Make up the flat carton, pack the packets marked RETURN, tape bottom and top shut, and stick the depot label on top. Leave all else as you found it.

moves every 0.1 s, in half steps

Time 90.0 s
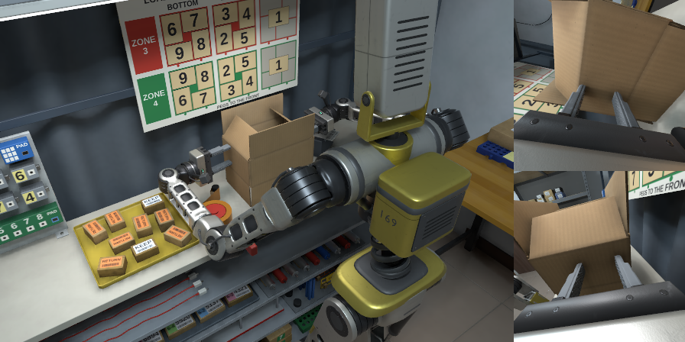C535 R525681562414512451451500587056e626670540 L471682531580500560500600500050e471687441

R492518496500504500500 L496518517500506500500
R510510502503502497500 L489512499503504503500
R527492514505500493512 L477498488508506509490
R535458520512500477500e535444520 L476480484520516527500
R533426517520500462514 L483464486533526546491
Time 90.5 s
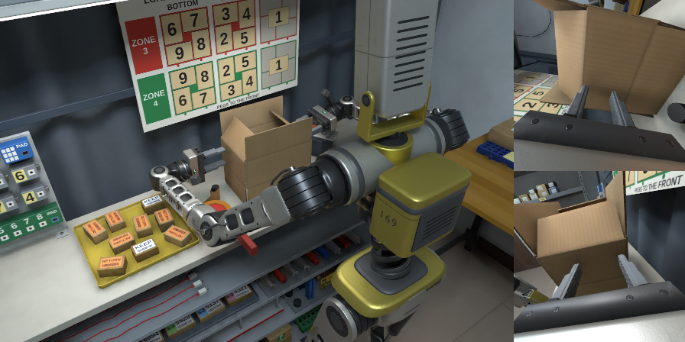C535 R529680564414521453452500588068e630666542 L467682531585504553490599507040e468681447

R531410516522502455500 L487456487541530555500
R531410516524502454509 L490456488542530556492
R531414516525498455500 L488460489541530555500
R527418511525494458504 L490462488539530553495e470444507
R512438495530482464500 L497466490533526546500e468452490
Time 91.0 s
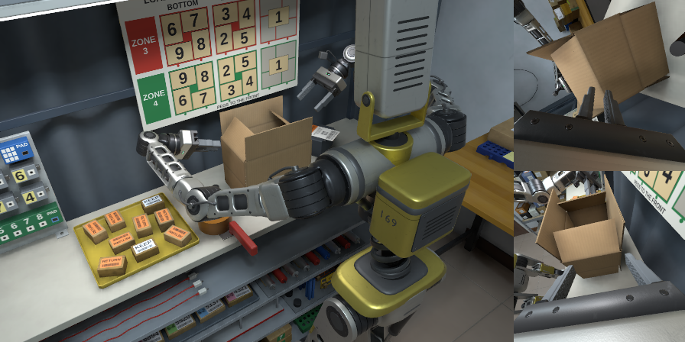C535 R537656568432563463451499587090e631642548 L464671527588533535453573549018e460666453

R496460480535466473500 L504470489528522539497e477470482
R482480469539452481500 L512478490524518532500e482484481
R474492462540442485504 L518480490520514527496e485490479
R471498456541438487500 L521482488518514524500e489494481
R470498458539438488500 L521480488519514523500
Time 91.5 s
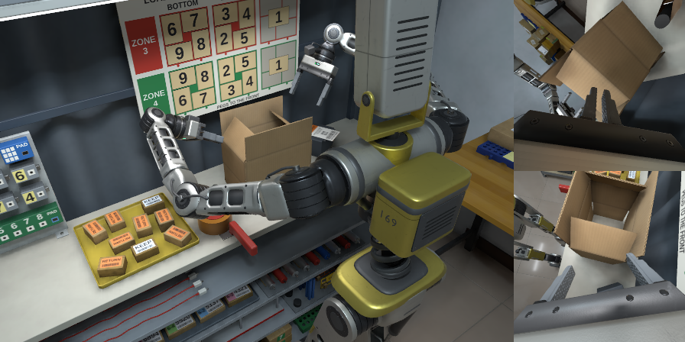C535 R533650560461586467417483554094e616630551 L467664524580552530445544571011e455661448

R468498459539438488500 L519482489519514523500
R467498460539438488503 L518482490518514524497
R467498460541436487500 L519482492518514524500
R468496462541438487500e442462486 L521480490519514526494
R466496463539438488500e451448481 L519480489519512526500e487486485
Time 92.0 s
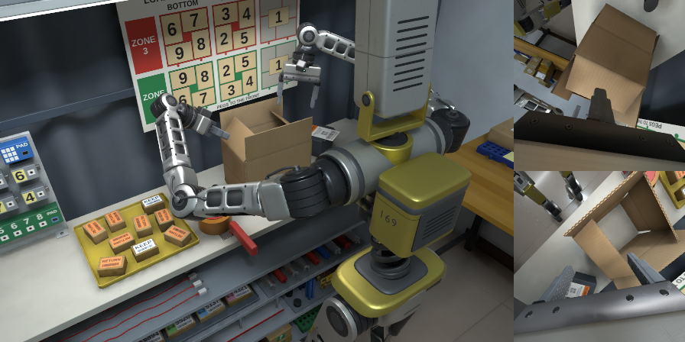C535 R524650549487598488401486491097e599622549 L472659522570565531448517584000e453660445

R465500464537442488500e455452480 L522480492518512521500e485480482
R462522467529454491500e455480483 L534488503514510517500e493486495
R461544472520468493503e460506489 L546496514510508512500
R474538485510484497500e474508493 L534498513
R489516493503494500500e490504498 L514500507501502502500
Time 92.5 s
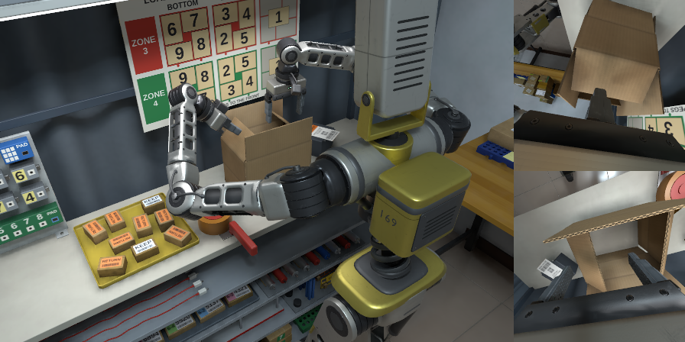C535 R515656541496600509411500454100e588617545 L481657523563571533453500588000e452657444

hold
L500500500
hold
hold
R485510492 L514512507
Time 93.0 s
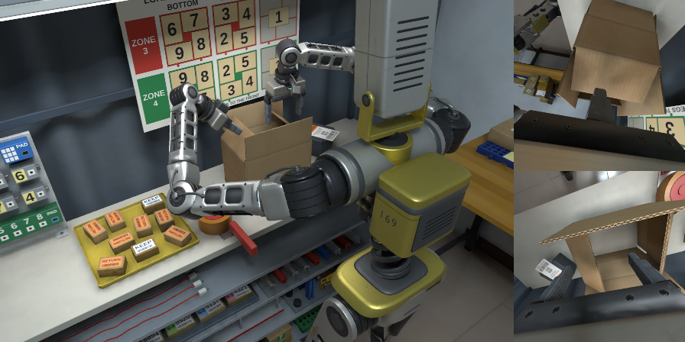C535 R515656541495599509412500453100e588617545 L481657523563571533454500589000e452657445

R470520486 L526526512500498500500
R467524486502500499500 L527534514
R474522488 L519538510
R480522488 L508542504
R481524490 L499544498
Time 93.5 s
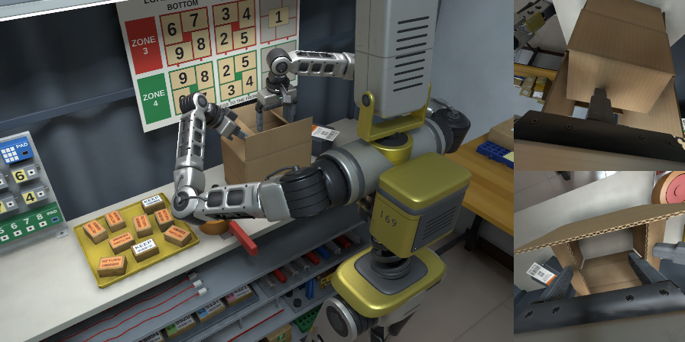C535 R508662537496599509412500453100e581620543 L487665526562571533453500588000e454662445

R481530490 L491538495
R482538491 L488530495
R485544494 L491520495
R489544496 L493514498
R493532498
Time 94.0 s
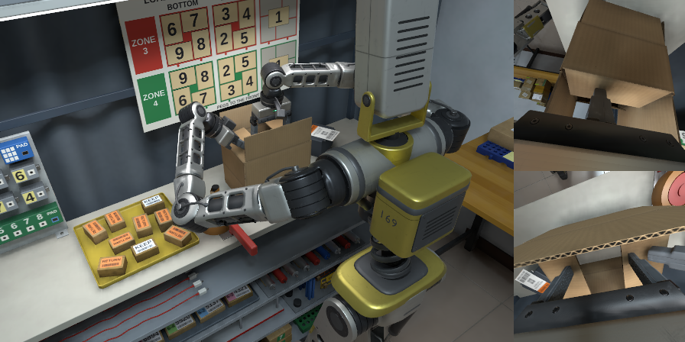C535 R504672535496599509412500453100e577625542 L485672525563570534453500588000e454665442

R497516500 L496504498
R499508498
hold
hold
hold
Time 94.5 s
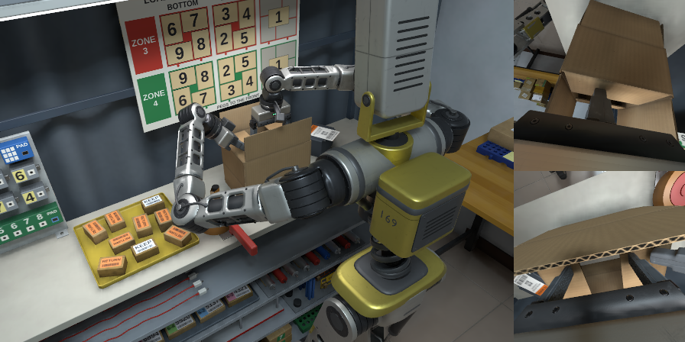C535 R504673535495599509412500453100e577626542 L484672524562571533453500588000e454665442

R497508500 L487454513500490500500
R496512498 L477410532500480500500
R497512500 L479396562500468500500
R497508500 L486408590500458500500
L482422603500458500500
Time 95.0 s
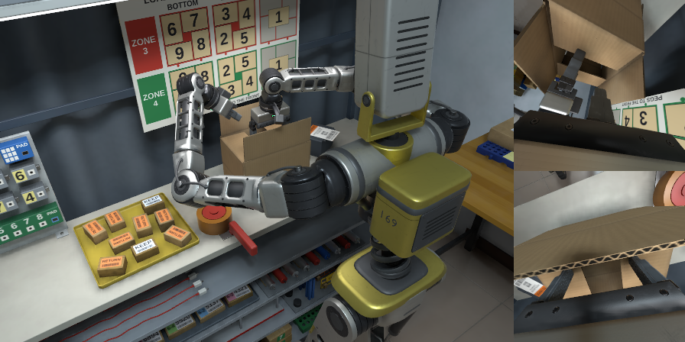C535 R503674535495599509412500453100e577626541 L480650539551571548432500573000e454654452

L475442604500466500500
L466482596500480500500
L461522582
L478550539
L502558496
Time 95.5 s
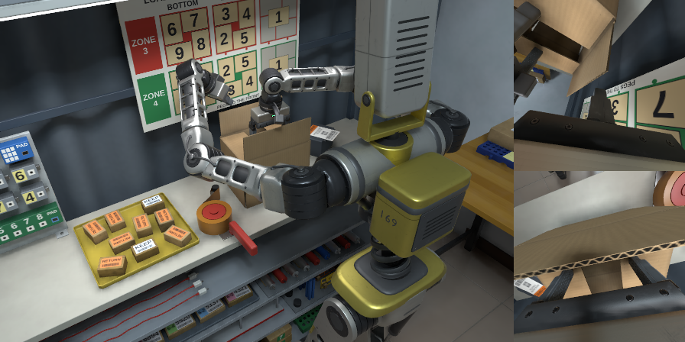C535 R503675535495599509412500453100e577626541 L474651558545571554423500564000e461645466

L515542464
L524518451e476536452
L526514447
L526520450
L519516466
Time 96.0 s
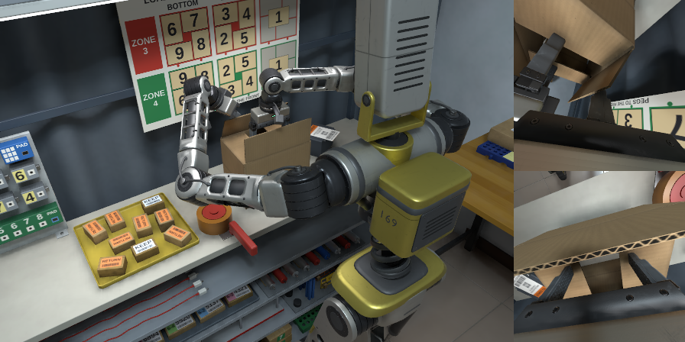C535 R503675534496600509412500453101e576626541 L479657546544571555423499563000e456655455

L510512484
L505506493
hold
hold
hold
L507518481
